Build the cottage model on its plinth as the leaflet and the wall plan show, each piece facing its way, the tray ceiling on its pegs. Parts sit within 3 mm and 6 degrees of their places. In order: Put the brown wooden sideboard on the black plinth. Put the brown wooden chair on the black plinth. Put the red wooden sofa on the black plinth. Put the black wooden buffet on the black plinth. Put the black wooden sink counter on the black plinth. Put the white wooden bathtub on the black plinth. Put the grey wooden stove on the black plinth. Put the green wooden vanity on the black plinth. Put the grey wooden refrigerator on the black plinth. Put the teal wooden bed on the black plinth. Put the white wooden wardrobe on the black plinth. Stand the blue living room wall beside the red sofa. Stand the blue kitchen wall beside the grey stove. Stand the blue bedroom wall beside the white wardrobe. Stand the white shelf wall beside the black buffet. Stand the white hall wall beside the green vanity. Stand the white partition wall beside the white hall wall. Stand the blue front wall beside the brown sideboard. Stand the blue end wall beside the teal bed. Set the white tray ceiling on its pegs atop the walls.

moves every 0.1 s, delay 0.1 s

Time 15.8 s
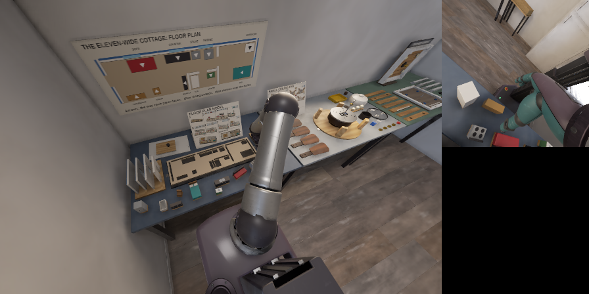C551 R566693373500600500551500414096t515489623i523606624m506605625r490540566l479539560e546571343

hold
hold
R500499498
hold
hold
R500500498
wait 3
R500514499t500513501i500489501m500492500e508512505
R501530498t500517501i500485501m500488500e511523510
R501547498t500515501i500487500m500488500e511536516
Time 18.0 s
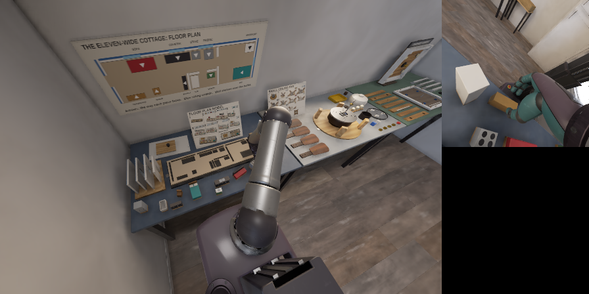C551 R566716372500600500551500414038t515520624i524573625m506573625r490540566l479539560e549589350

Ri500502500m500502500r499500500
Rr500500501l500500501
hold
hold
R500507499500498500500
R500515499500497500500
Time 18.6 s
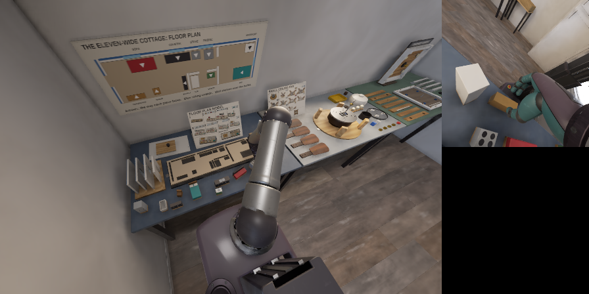C551 R566716372500600500551500414037t515521624i524573625m506573625r490540566l479539560e549589350

R500524498500497500500
R501529498500497500500
R501527499
R500522499
R500514499
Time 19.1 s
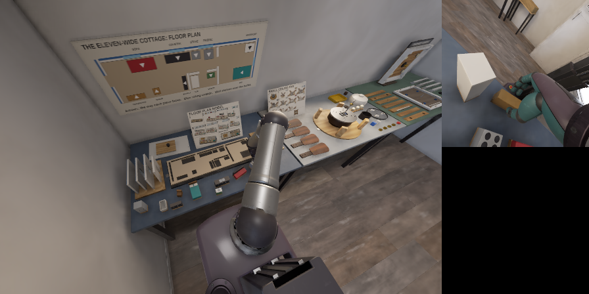C551 R567725372500600500554500416037t515521624i524573625m506573625r490540566l479539560e549596352

hold
hold
hold
hold
Rt500506500i500496500m500496500
hold
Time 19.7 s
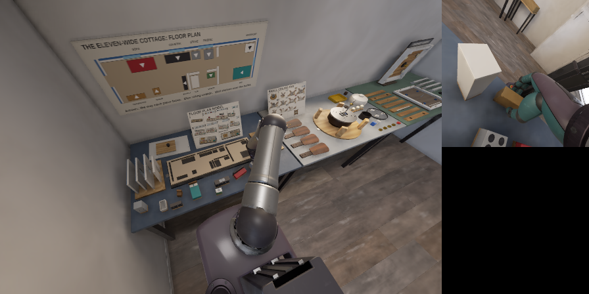C551 R567729372500600500555500416037t515521624i524573625m506573625r490540566l479539560e549599353

Rt500506500i500495500m500496500
Rt500505500i500496500m500496500
Rt500504500i500496500m500496500
Rt500504500i500495500m500496500
Rt500499500i500498500m500496500
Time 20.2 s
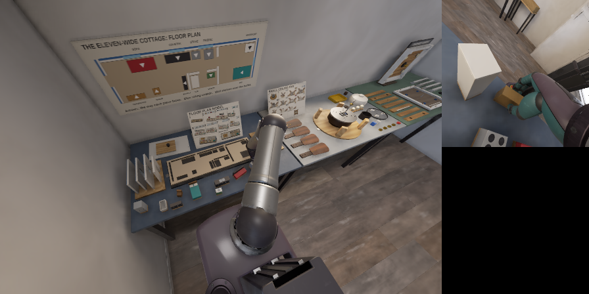C551 R567729372500600500555500416022t515529625i524566625m506566625r490540566l479539560e549599353

Rt500501499m501500500
Rt501515496i499494498m500496498r500500499l500500499
Rt503529490i498488496m500490496r500500497l501500497
Rt504536485i498483494m499484493
Rt504533485r500500497l501501497
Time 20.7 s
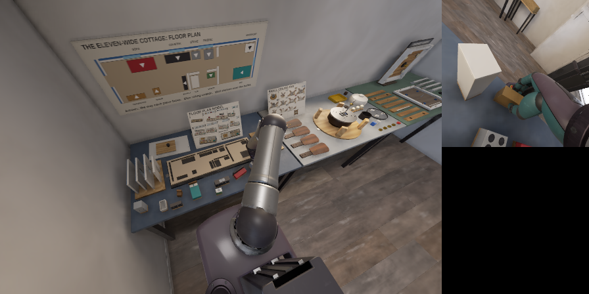C551 R567729372500600500555500416018t515531624i524565625m507565625r490540564l479539558e549599353

R500495499t504533485i497482494m499483493r500500497l501500497
R499488499r500500497l500500498
R495475499500496500500r500500497l500500498
R489460498500490500500e486462494
R476452498499481500500r500501497l500501498
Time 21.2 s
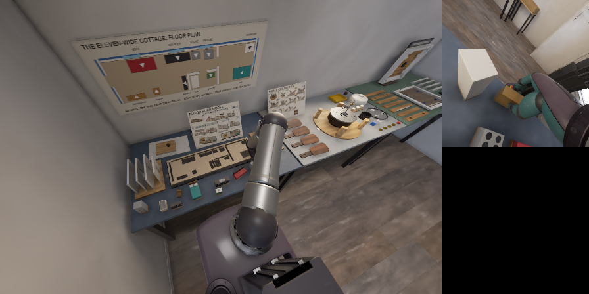C551 R565723372500600500558500418018t515532624i523565626m507565625r491540560l479540554e548593352

R462452497499473499500
R448461497498467499500
R440472496498463499500r499501498l500501499
R435483496498461499500
R434491496498460499500
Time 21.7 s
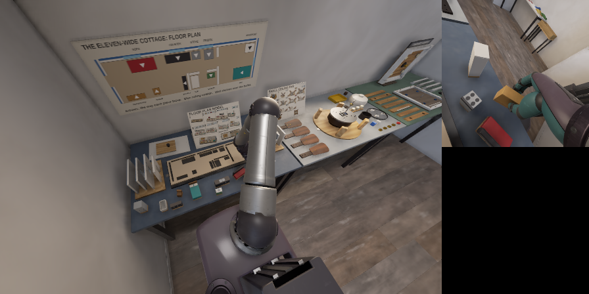C551 R547708371501600498587498450018t515532624i523565626m507565625r490542556l478541552e532577349

R434496496499459498500m499483492r500502499l500501499
R433499496499459498500
R433500495499459498500
R433501495499460498500e444497490
R433502495499460498500
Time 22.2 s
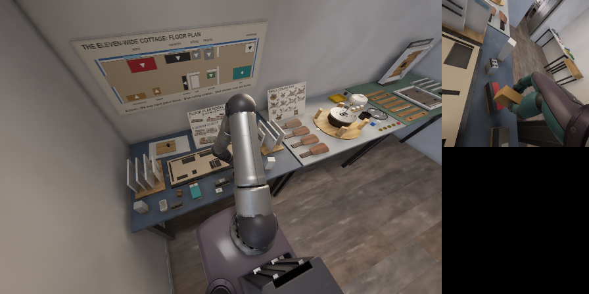C551 R524708371505600498600495498018t515532624i523565626m507565625r490543556l478542551e516575348

R434502496500460498500
R433502496500459498500
R434501495500459498500
R434501495500459498500
R434501495501459499500
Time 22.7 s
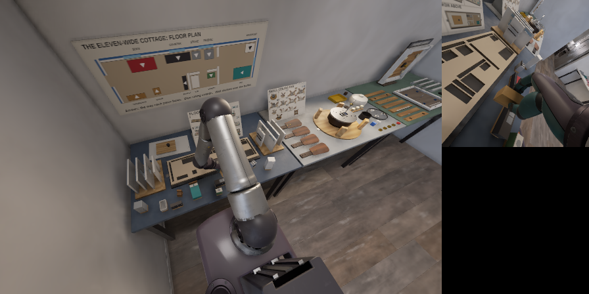C551 R497708370509600501586492551018t515532624i523565626m507565625r490543556l478542551e496575343

R434501495501460499500
R434501495501460499500
R434501495501460499500
R435501496502459499500
R435501496502459499500
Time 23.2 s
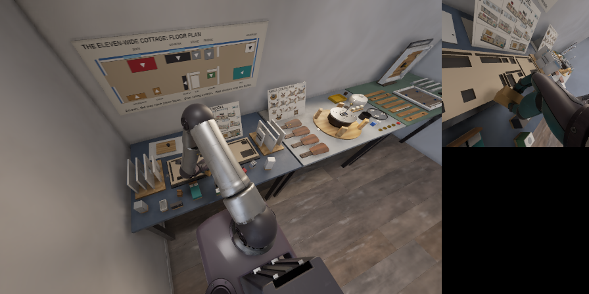C551 R469709369509599507541490591018t515532624i523565626m507565625r490543556l478542551e480576336

R435501495502459499500
R436501495502460499500
R437501496502460500500
R442505496502463500500
R450511497502467500500
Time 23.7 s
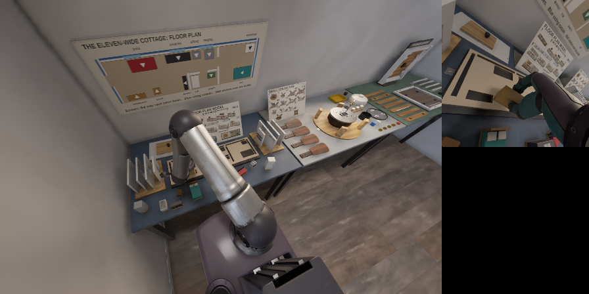C551 R443710368505599513488488598018t515532624i523565626m507565625r490543556l478542551e472578331

R462516498502474501500
R477517499501483501500
R489514499
R497509499500496501500
hold
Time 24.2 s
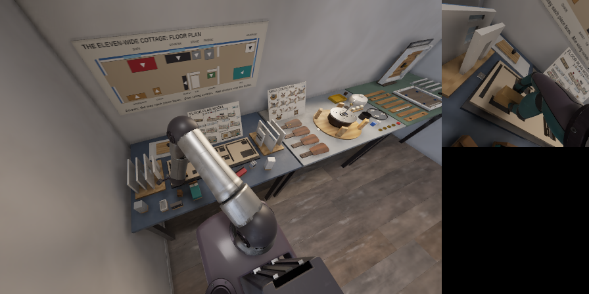C551 R432716367501599515465486592018t515532624i523565626m507565625r490543556l478542551e470584332

hold
hold
hold
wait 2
R502499501t505532486m498482492
hold
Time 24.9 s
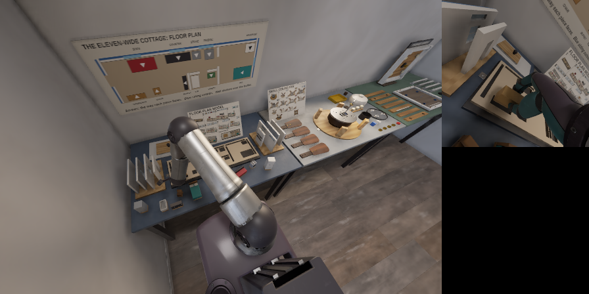C551 R432717367501599515464486592018t515532624i523565626m507565625r490543556l478542551e470585333

hold
R502499500
Ri499482493m499484492
hold
hold
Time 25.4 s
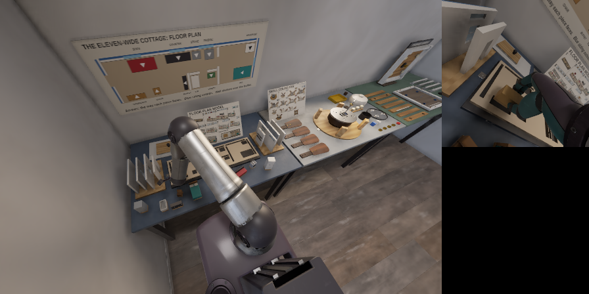C551 R433717367501599515464486592018t517531624i524565625m505564625r490543556l478542551e470585333

R502502499501497500500t502533485m500485493
R503506498502495500500
R504509497502494500500
R503509497502495500500
R503507498
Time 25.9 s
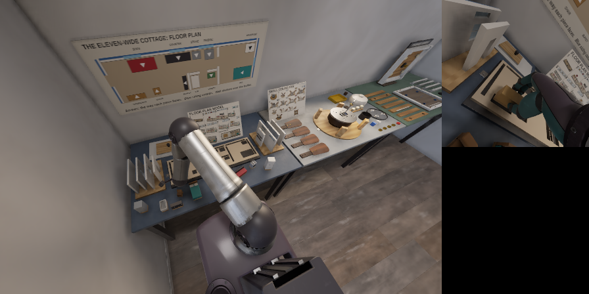C551 R433719367500599517459485590018t516531624i524564625m504564625r490543556l478542551e470587334

R502506498501498501500
R501504497
R500502496
R500502497498500500500
R500504500494500500500
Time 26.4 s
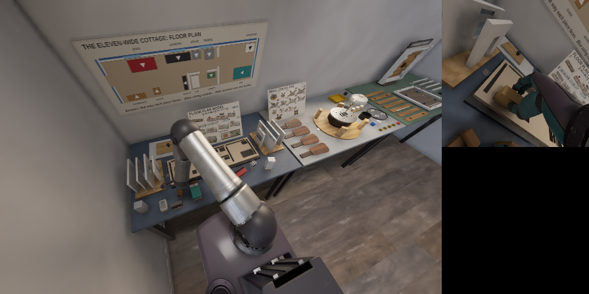C551 R433721366499598518458484589018t516531624i524564625m504564625r490543556l478542551e470589335

R501507505489500500500t501533485m501485493
R502509507486500501500
R501509506488500501500
R502509503
hold
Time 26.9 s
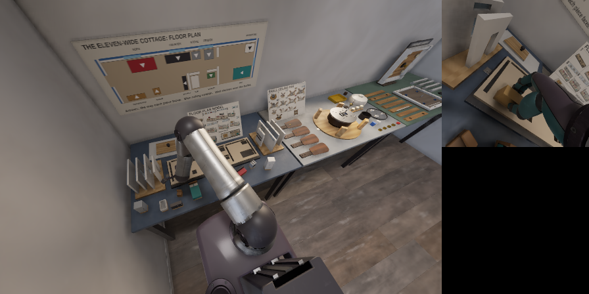C551 R433723368499600504459496591018t515531624i524564625m506564625r490543556l478542551e474589338

hold
hold
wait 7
R499499498
R500495498
R500491499
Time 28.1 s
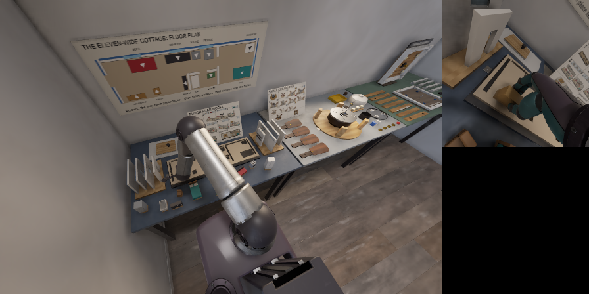C551 R433724369499600503459497591018t515531624i524564625m506564625r490543556l478542551e474589339

R501487500
R503487501500500500500
R503488501
R503492501
hold
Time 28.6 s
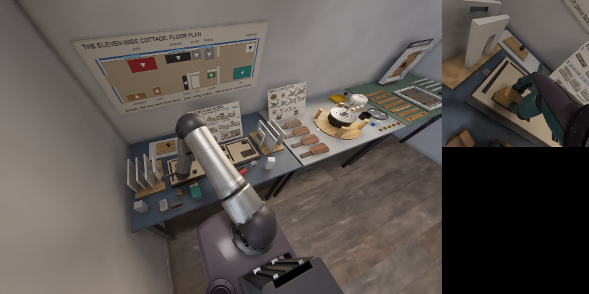C551 R434720369499600503459497591018t514531624i525564625m506564625r490543556l478542551e475585337

hold
hold
Rt504533486
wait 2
R499500497505502498500
R498501495509503495500
R497502493512505492500
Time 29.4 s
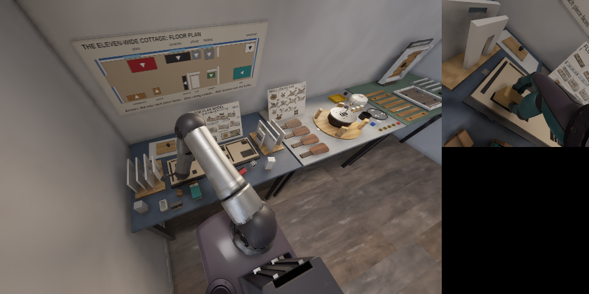C551 R434719368500600505459495591018t514531624i525564625m506564625r490543556l478542551e475584337

R497503493513505491500e468511476
R498502494511504493500t505533486e474512480
R499502496509503494500e481510485
R500503498
R500504498503501498500
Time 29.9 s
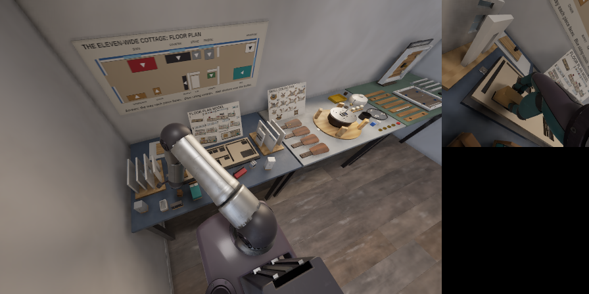C551 R433720367510598519463486592018t515531624i525564625m506564625r490543556l478542551e464588329

R500503497
R499502496
R500502498498500501500
R501504501495501501500
R502506505489501501500
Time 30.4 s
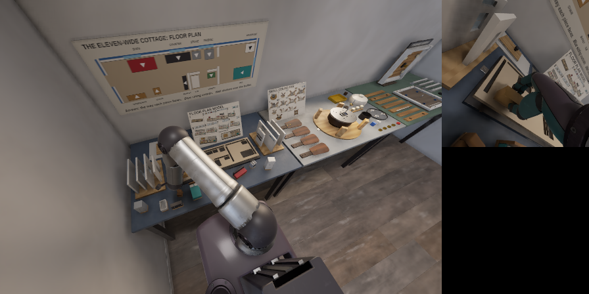C551 R433722366511597520464485592018t515531624i525564625m506564625r490543556l478542551e462590327

R502508507486501501500
R501507506488500501500
R501506503
R501503501
Rt506533486
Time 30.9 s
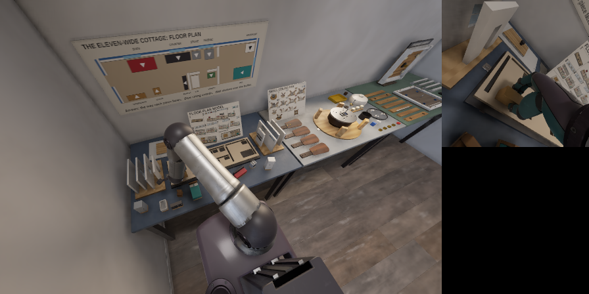C551 R433725368510599506465498593018t515531624i525564625m506564625r490543556l478542551e466590331

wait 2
Rt503518494i498491497m500492497
Rt499500500i500499500m500499500
Rt500498500i500502500m500502500
Rt500496500i500504500m500504500
Rt500489500i500511500m500511500r500499502l500499501
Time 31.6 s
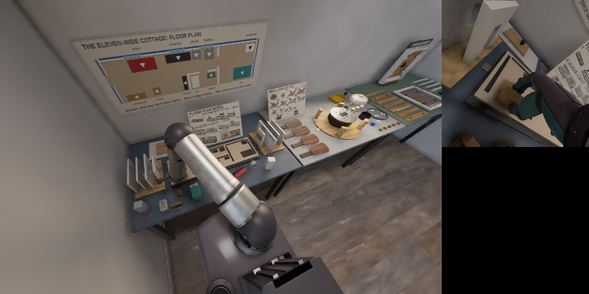C551 R433725368510599506464498593022t514528625i525566625m506566625r490543556l478542551e466590332

Rt500489500i499511500m500511500r500496504l501497503
Rt500493500i499505500m500505500r500499505l500499504
R502498500r500499503l500499503
Rr500501505l501499505
hold
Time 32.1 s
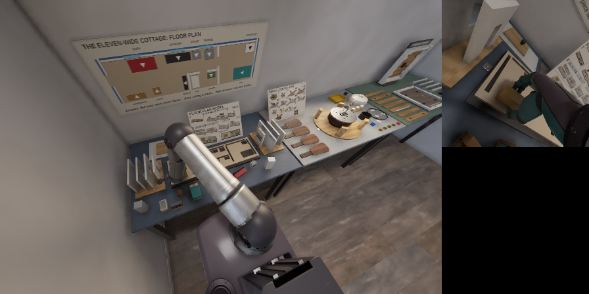C551 R433725368510599506464498593042t514518624i524575625m506575625r490541561l478540555e466590332

Rl501500504
Rr500500502l500500502
R501495499
R501489499r500499501
R501480498500498500500r500499501
R501470497500495500500
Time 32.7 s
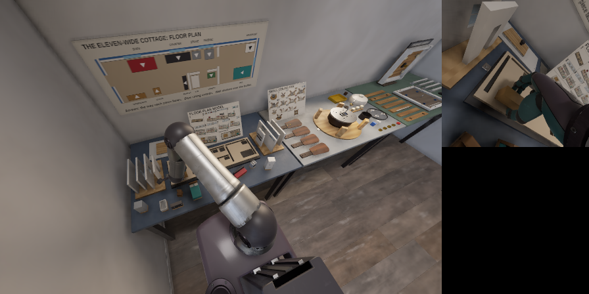C551 R433724368510599506465498593041t514518625i524575625m506575625r490541565l479539560e466589331

R501467492499488501500
R502472484499479502500
R502482477498472502500
R503491472497467502500
R502497469497464503500
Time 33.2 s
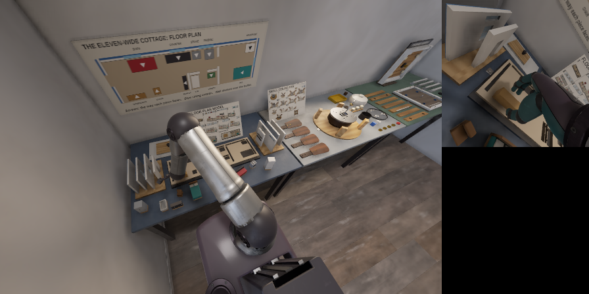C551 R433713363508600506444499583041t514518625i524575625m506575625r490540566l479539560e475578333

R502501468497462503500
R502503468497462503500
R502503468496462502500e548515533
R501503469496462502500e547518531
R501504469496463502500e547521529
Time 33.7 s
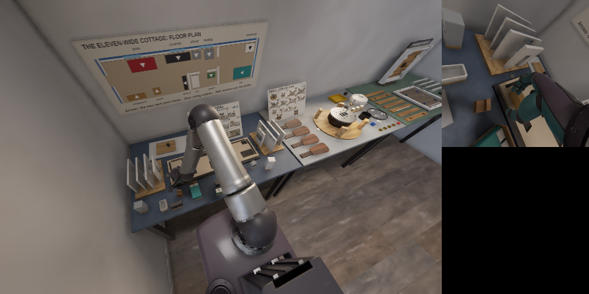C551 R433714351502600505411500545041t514518625i524575625m506575625r490540566l479539560e491581345

R501504472497466501500e543522525
R502504475497470501500e538523521
R502503481498476501500
R502504487498483501500
R501504493499489500500
